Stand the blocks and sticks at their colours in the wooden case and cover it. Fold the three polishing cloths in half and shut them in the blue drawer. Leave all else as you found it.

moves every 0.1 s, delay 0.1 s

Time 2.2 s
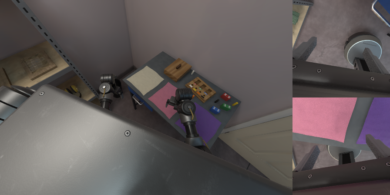C562 R550682319500600500592500461110e557639242 L435693354500600500592500461110e439643276 E523562

hold
R506499498 L504497500500505500500
R514497494 L511494499500512500500
R521496492 L517491499500517500500
R524496490 L520490499500519500500
R524496490 L519489499500520500500
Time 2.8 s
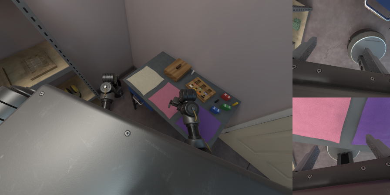C562 R555681317500600500592500461110e559640240 L440690354500600500584500446110e441643276 E523562

R523496491 L518490499500520500500
R523496492 L518490499500520500500
R523496491 L519490500500519500500
R523496491 L519490500500519500500
R518497493 L518490499500519500500
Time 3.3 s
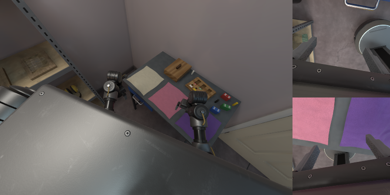C562 R567679312500600500592500461110e562641236 L449685353500600500561500421110e444643277 E523562

R510499496 L514492499500515500500
R503499498 L507496500500508500500
hold
hold
hold
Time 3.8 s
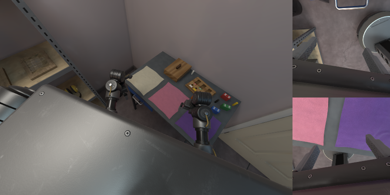C562 R571678310500600500592500461110e563641235 L454683353500600500546500411110e447643277 E523562

B501500500
B506500500
B516500500
B528500500
B538500500
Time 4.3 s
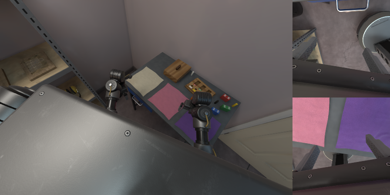C562 R571678311500600501592500461110e563641236 L454682354500600501547501412110e447643278 E523562

B547500500
B555500500
B561500500
B565500500
B567500500
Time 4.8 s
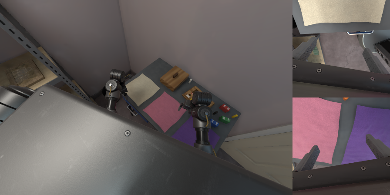C562 R571678311500600500592500461110e562641232 L454683353500600500547500412110e445643275 E523562

B568500500
B567500500
B563500500
B559500500
B551500500
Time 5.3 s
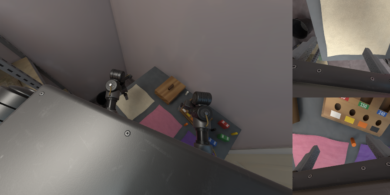C562 R571678310500600500592500461110e561641232 L454683353500600500547500412110e445643274 E523562

B543500500
R499499498 B534500500
B523500500
B511500500
B503500495
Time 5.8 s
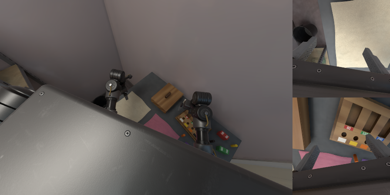C562 R570679310500600500592500461110e562641234 L453683353499600500547500412110e446643276 E523562

B500500483
B499500466
R502500500 L502500500 B500500450
R503501500 L504500501 B500500438
B500500432
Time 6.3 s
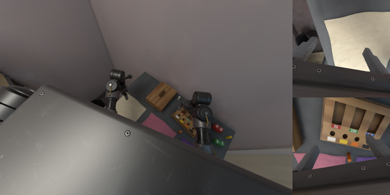C562 R571678311500600500592500461110e563641237 L454683353500600500547500412110e446643276 E523562

B500500430
B500500434
B500500442
B500500454
L499501501 B500500469
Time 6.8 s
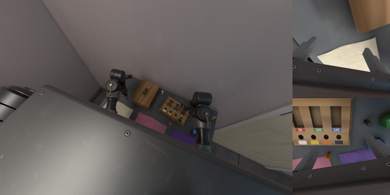C562 R571678310500600500592500461110e562641237 L454682353500600500547500412110e446643277 E523562

B500500486
R498500501 L498500499
hold
L499500500
R501500500
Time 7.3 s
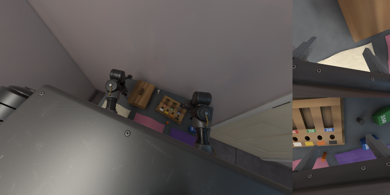C562 R571678311500600500592500461110e563641235 L454683353500600500547500412110e447643277 E523562

hold
hold
hold
hold
E493500
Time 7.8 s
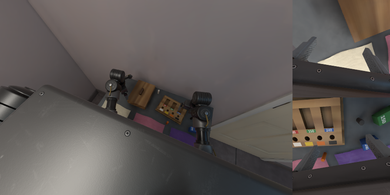C562 R571678311500600500592500461110e563641235 L454683353500600500547500412110e447643277 E523562

E471501
E442503
E420504
E418504
E438503
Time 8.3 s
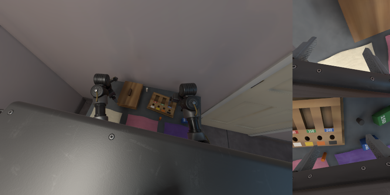C563 R550678326500600500599500483110e560641250 L426682340500600500566500425110e437643264 E510563

hold
hold
hold
hold
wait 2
R502501498500503500497
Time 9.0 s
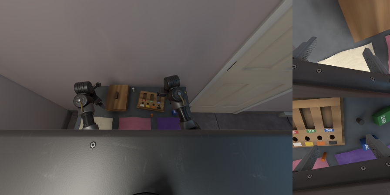C563 R534678333500600500600500500110e556641261 L409682326500600500578500437110e433643254 E500563

R504501497500507500492
R507502495500512500500
R509503494500515500488
R510504493500517500500
R510504492500518500494
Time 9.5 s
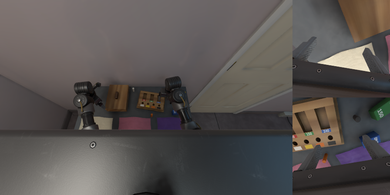C563 R536679332500600500599500488096e558641259 L409682326500600500578500437110e433643254 E500563

R511504492500519500500
R511504492500519500495
R511504492500519500500
R511504491500519500494
R511504492500519500500
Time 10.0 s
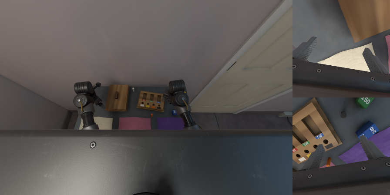C563 R541681327500600500589500455085e562643255 L409682326500600500578500437110e433643254 E500563

R511504492500519500494
R511504492500519500500
R511504492500519500494
R511504492500519500500
R511504491500519500494
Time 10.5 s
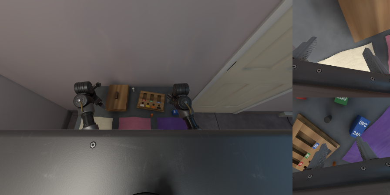C563 R547683324500600500570500428067e566643250 L409682326500600500578500437110e433643254 E500563

R511505491500519500500
R511505492500519500495
R511507492500519500500
R511508493500518500497
R510508493500517499500
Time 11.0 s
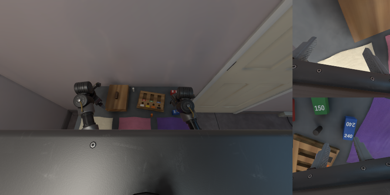C563 R552685319500600500542500409056e570644246 L409682326500600500578500437110e433643254 E500563

R509508494500515499500
R508508494500513500500
R507508495500511500497
R505507496500509500500
R504506498500507500500
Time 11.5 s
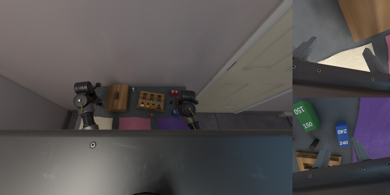C563 R557690316500600500518500402050e571644242 L409682326500600500578500437110e433643254 E500563

R502503499
hold
hold
R500507499
R499515499
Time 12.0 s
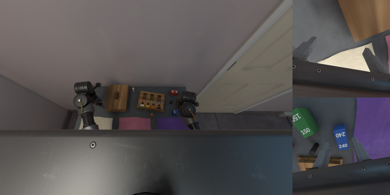C563 R558691316500600500512500401050e571644241 L409682326500600500578500437110e433643254 E500563

R499520498
R499520499500501500500
R499518499
R499514499
R500508499
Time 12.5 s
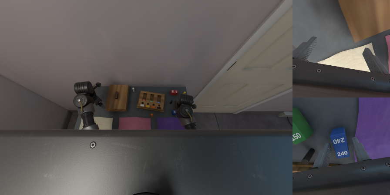C563 R557701315500600500511500401050e567644240 L409682326500600500578500437110e433643254 E500563

hold
hold
R500500500500500500460
R500500500500500500460
R500500500500500500460
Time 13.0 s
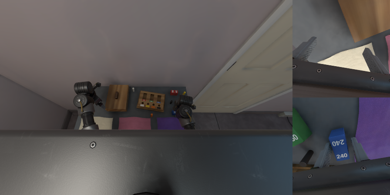C563 R557702315500600500511500401039e565644239 L409682326500600500578500437110e433643254 E500563

R500500500500500500468
hold
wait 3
R500490500
R499479501
R498469504500497500500
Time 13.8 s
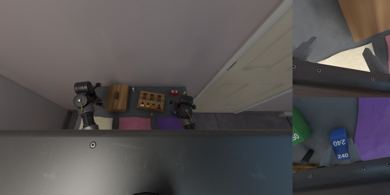C563 R557700315500600500511500401029e566644239 L409682326500600500578500437110e433643254 E500563

R494466506500493500500
R490473511500488500500
R486484514499484500500
R483493516499482500500
R483498516500481500500
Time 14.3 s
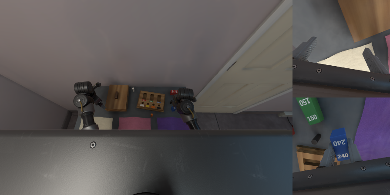C563 R553687320500600500529500404029e571644245 L409682326500600500578500437110e432643254 E500563

R484500515500481500500
R484500515501481500500
R484500515501481500500
R484499516500481500500
R483499516500481501500
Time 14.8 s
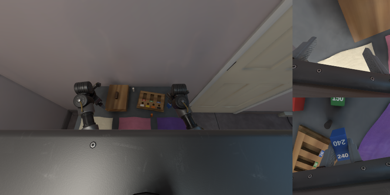C563 R545687327501600500558500419029e565643253 L409682326500600500578500437110e432643254 E500563

R483500516500481500500
R483500515500481500500
R484499516500481500500
R484499515500481501500
R484500516500481500500
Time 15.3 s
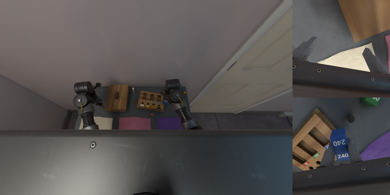C563 R536687335500600500582500442029e559641261 L409682326500600500578500437110e433643254 E500563

R484500515500482500500
R484500515501482500500
R486500514501483500500
R487502513500485500500
R489506511500487500500
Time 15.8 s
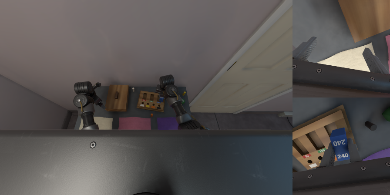C563 R529688343501600501595500470029e554638268 L409682326500600500578500437110e433643254 E500563

R491510509500489500500
R494514505
R497514503500497501500
R499510500
hold
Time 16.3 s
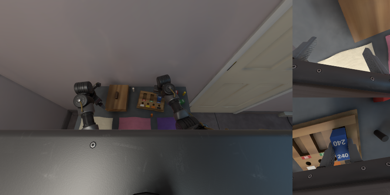C563 R526693346500600500599500483029e551636272 L409682326500600500578500437110e433643254 E500563

hold
R501500500
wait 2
R500501499
R500502499500499499500
R500503499
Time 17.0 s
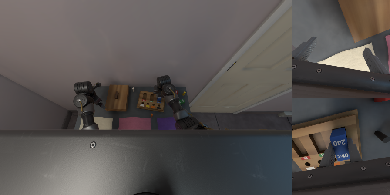C563 R525694346500600500599500483029e550636272 L409682326500600500578500437110e433643254 E500563

R500503500
R500504500
R500504500
R500505500
R500505500
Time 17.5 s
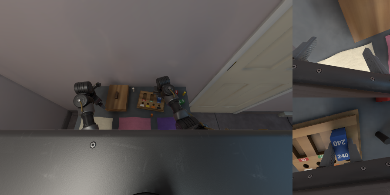C563 R526696346501600500599499484029e551636272 L409682326500600500578500437110e433643254 E500563

R500506500
R500505500
R500504499
R500503499
hold
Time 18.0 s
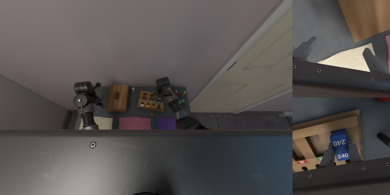C563 R525699346501600500599499484029e551636272 L409682326500600500578500437110e433643254 E500563

hold
hold
R500500500500500500515
hold
hold
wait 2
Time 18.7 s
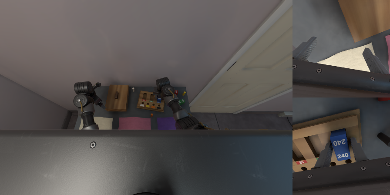C563 R525699346501600500599499484044e551636273 L409682326500600500578500437110e433643254 E500563

hold
R501500500
hold
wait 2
R500490500
R500479500500501500500
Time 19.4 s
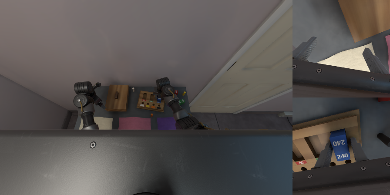C563 R526699346501600500599499484044e551636272 L409682326500600500578500437110e433643254 E500563

R506473499500505500500
R513474497500510500500
R521483495500515500500
R525492495500518500500
R528499495500520500500
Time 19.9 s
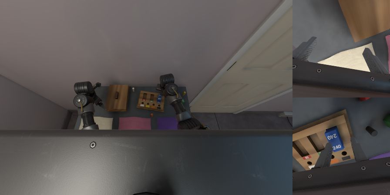C563 R531688344500600500595500469044e553637270 L409682326500600500578500437110e433643254 E500563

R528501495500521500503
R528501495500520500500
R528500495500520500500
R527500495500520500500
R528500494500520500500
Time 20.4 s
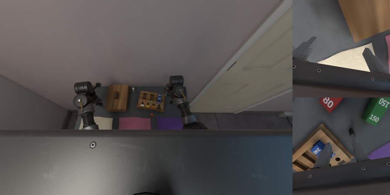C563 R545688342500600500579500438047e559639266 L409682326500600500578500437110e433643254 E500563

R528500495500520500500
R528500495500520500500
R527500495500520500500
R527500495500519500500
R525500495500518500500
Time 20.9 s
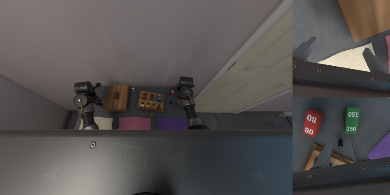C563 R559688339500600500553500415047e564640263 L409682326500600500578500437110e433643254 E500563

R523501496500516500500
R520504496500514500500
R517508497500512500500
R511513498500508499500
R505515499500504499500
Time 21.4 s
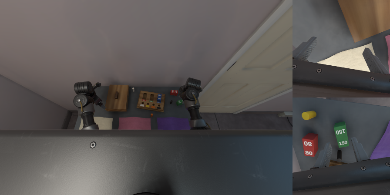C563 R569690338500600501530501405047e567641261 L409682326500600500578500437110e433643254 E500563

R501511499
hold
hold
hold
R500509500
R500517500500499500500
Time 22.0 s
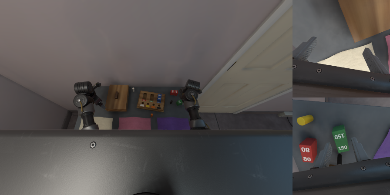C563 R570694337500600500528500404047e567641261 L409682326500600500578500437110e433643254 E500563

R500521499
R500517500
R500510500
hold
R500500500
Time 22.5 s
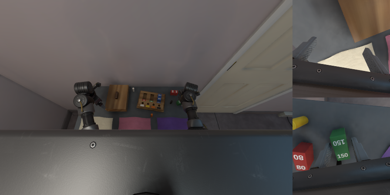C563 R570702337500600500529500404047e564641261 L409682326500600500578500437110e433643254 E500563

R500500500499500500460
R500500499499500500460
R500500500500500500460
R500500499500500500465
hold
